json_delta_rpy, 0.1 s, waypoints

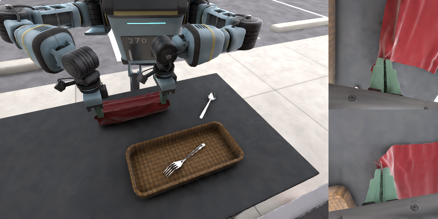R 543 -186 105, -1 -1 -100, -97 -25 1, 2. L 488 48 105, 0 0 -100, -97 -24 0, 2. Base. Camera 969 -2 552, -69 8 -72, 9 100 2

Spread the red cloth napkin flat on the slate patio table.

{"right": {"position": {"x": 39.9, "y": 9.0, "z": -52.5}, "rotation": {"roll": 0.0, "pitch": -0.2, "yaw": -1.4}, "grip": 0.00}, "left": {"position": {"x": 39.3, "y": 8.0, "z": -53.2}, "rotation": {"roll": 0.1, "pitch": -0.5, "yaw": -0.6}, "grip": 0.00}, "base": {"forward": 0.1, "left": 0.0, "turn_left": 0.0}}
